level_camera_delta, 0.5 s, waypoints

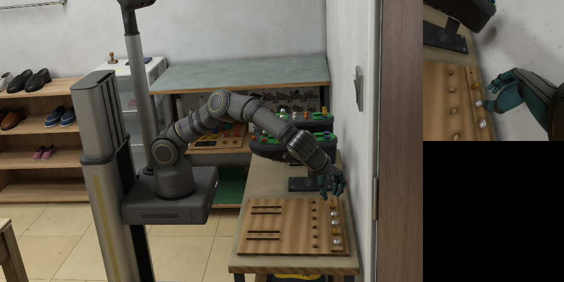R 262 705 1238, -1 100 1, 86 1 51, 25, tips 13 21 104, 20 58 105, 5 58 105. Base. Camera 790, -4 38 92, 99 11 0

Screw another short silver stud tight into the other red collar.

R505555494499500499499t500500500i500500500m501500501 B500500500
